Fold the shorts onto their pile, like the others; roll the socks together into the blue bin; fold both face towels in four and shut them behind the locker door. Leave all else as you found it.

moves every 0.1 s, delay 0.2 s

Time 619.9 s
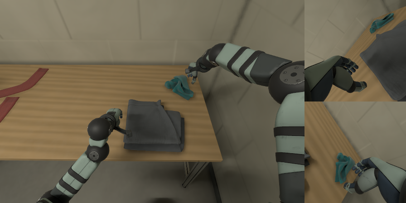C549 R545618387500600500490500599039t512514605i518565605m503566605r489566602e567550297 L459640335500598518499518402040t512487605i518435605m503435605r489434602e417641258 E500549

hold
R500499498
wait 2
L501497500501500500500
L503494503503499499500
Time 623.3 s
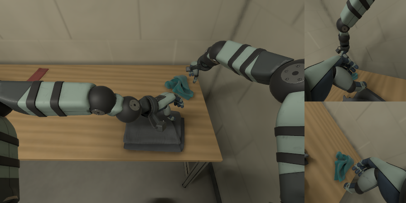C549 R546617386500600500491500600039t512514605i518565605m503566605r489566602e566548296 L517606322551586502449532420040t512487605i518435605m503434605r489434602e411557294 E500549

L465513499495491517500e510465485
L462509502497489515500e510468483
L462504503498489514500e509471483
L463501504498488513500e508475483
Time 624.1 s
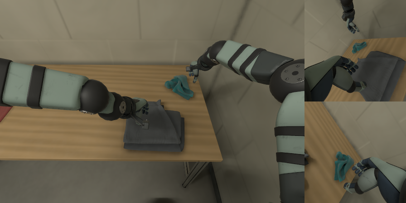C549 R546617387500600500491500600039t512514605i518565605m503566605r489566602e566548296 L485614323510599499467502406040t512487605i518435605m503434605r489434602e418528281 E500549

L480495501501492505500e504490491
L485496501501494504500e504494495
L490498500500496502500e502497497
L495498500
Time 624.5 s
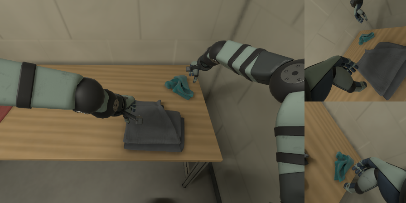C549 R546617387500600500491500600039t512514605i518565605m503566605r489566602e566548296 L475612325502600500480500402040t512487605i518435605m503434605r489434602e420522275 E500549

hold
hold
hold
B501501500
B503505502
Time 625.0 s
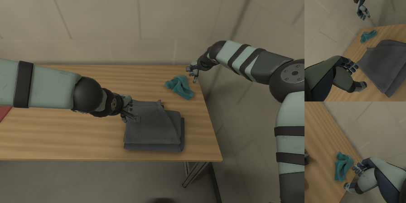C549 R546617387500600500491500600039t512514605i518565605m503566605r489566602e566548296 L473611325500600500483500401040t512487605i518435605m503434605r489434602e421521274 E500549

B505511505
B508517508
L496500499500500500500 B512523511
B515529513
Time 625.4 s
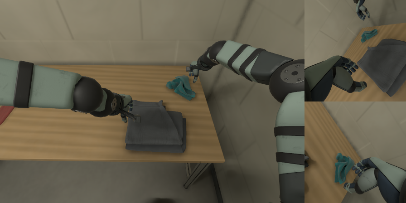C549 R546617387500600500491500600039t512514605i518565605m503566605r489566602e566548296 L473611325500600500483500402040t512487605i518435605m503434605r489434602e420521274 E500549

B517534515
B519538518
B521543520
B523547522
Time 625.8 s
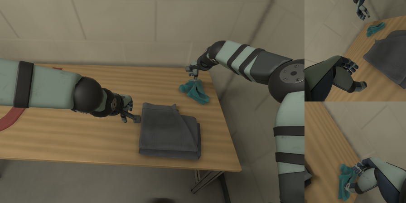C549 R546617387500600500491500600039t512514605i518565605m503566605r489566602e568549295 L473611325500600500483500401040t512487605i518435605m503434605r489434602e423521273 E500549

L498500499 B525551524
B527555526
B529558526
B530560527
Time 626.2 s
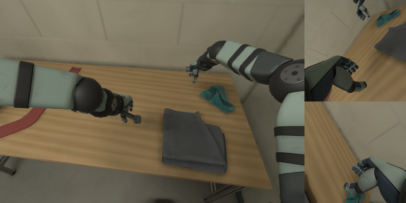C549 R546617387500600500491500600039t512514605i518565605m503566605r489566602e569548294 L473611325500600500483500402040t512487605i518435605m503434605r489434602e424521273 E500549

B531562529
B531564530
B531565530
B532566530
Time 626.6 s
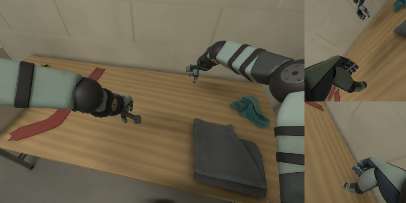C549 R546617386500600500491500600039t512514605i518565605m503566605r489566602e570548293 L473611325500600500483500402040t512487605i518435605m503434605r489434602e425521272 E500549

B532566530
B531565530
B531563530
B531562529
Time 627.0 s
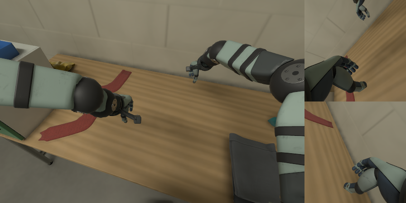C549 R546617386500600500491500600039t512514605i518565605m503566605r489566602e571548293 L473611325500600500483500402040t512487605i518435605m503434605r489434602e425521272 E500549

B529560527
B528557526
B527554525
B525551524
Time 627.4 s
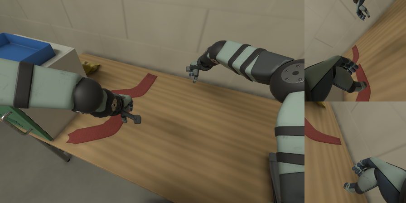C549 R546617386500600500491500600039t512514605i518565605m503566605r489566602e570548293 L473612325500600500483500402040t512487605i518435605m503434605r489434602e425521272 E500549

B523546522
B521542519
B518537517
B516532515
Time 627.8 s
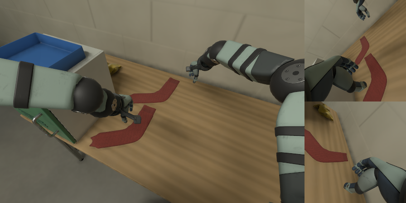C549 R547617386501600500491500600039t512514605i518565605m503566605r489566602e570548294 L473612325500600500483500402040t512487605i518435605m503434605r489434602e424521272 E500549

B514527513
B511522510
B508516507
B505509504
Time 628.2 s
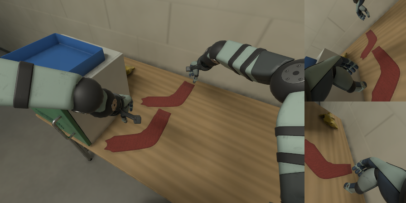C549 R546617386500600500491500600039t512514605i518565605m503566605r489566602e569548295 L473611325500600500483500402040t512487605i518435605m503434605r489434602e423521273 E500549

B502504502
hold
hold
hold
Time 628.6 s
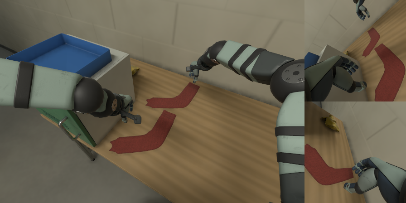C549 R547617386500600500491500600039t512514605i518565605m503566605r489566602e567548296 L473611325500600500483500402040t512487605i518435605m503434605r489434602e422521273 E500549

hold
hold
hold
hold
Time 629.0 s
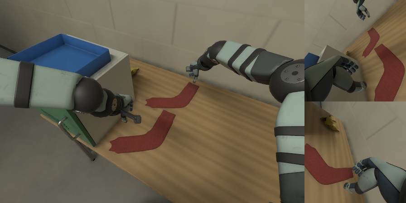C549 R546617387500600500491500600039t512514605i518565605m503566605r489566602e566548296 L473611325500600500483500402040t512487605i518435605m503434605r489434602e421521274 E500549

hold
R500501498 L500501499
R500507499e498510502 L500507499e500509502
R500516499e498519502 L500516499e500517502
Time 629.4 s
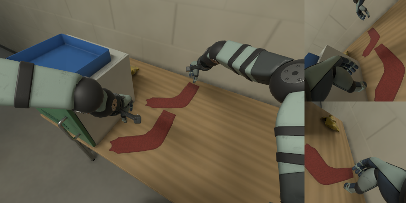C549 R546617387500600500491500600039t512514605i518565605m503566605r489566602e566548296 L473611325500600500483500402040t512487605i518435605m503434605r489434602e421521274 E500549

R500522499e498524502 L500523499e501523503
R499525499e498526502 L500525499e501524504
R499523498e498525502 L499522499e500523502
R500520498e498523501 L499520499e500522501
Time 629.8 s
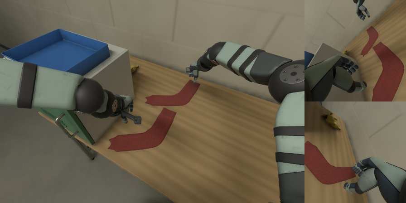C549 R546618387500600500491500600039t512514605i518565605m503566605r489566602e566548296 L473613325500600500483500402040t512487605i518435605m503434605r489434602e421520274 E500549

R500517498e498522501 L500518498e500521500
R500512498e498520501 L500513498e499519498
R500505499 L500505499
hold
